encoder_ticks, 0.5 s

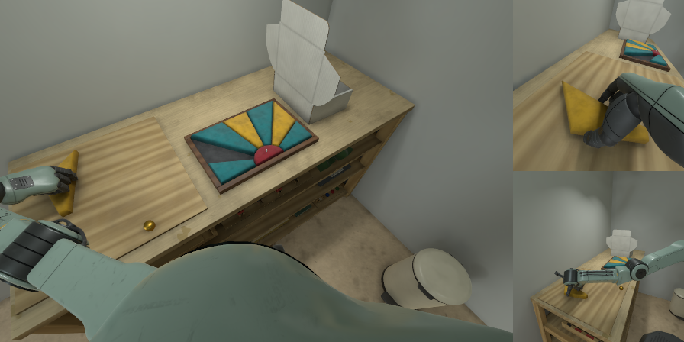R joints -54 63 31 -44 -98 130, 645 505 35, 40 13 -91, 31 -95 0, 48, tips 20 9 149, 20 101 150, 8 52 86, -13 48 76. Torso joints 547. Base. Camera 100 -19 656, 56 -15 -82, -27 -96 0
1428,2763,2399,1552,934,3531,48,20,9,149,20,101,150,8,52,86,-13,48,76,547,0,0,2048

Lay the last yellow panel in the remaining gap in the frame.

1429,2757,2489,1541,874,3471,33,21,24,148,21,87,149,8,52,79,-13,49,70,547,0,0,2048
